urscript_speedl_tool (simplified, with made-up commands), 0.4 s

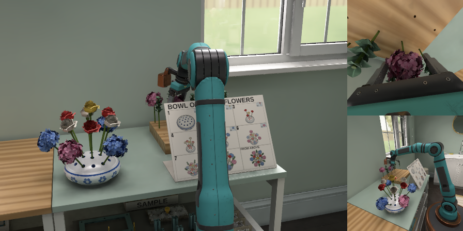R 3 501 1750, -25 96 16, -55 0 -83, 94. Base. Camera 1423, 0 30 95, 100 1 0

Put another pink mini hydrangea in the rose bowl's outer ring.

speedl(in_tool([-0.001, 0.000, 0.001, 0.00, 0.00, 0.00]), a=5)
rq_move(95)
set_base([0.000, 0.000, 0.000])
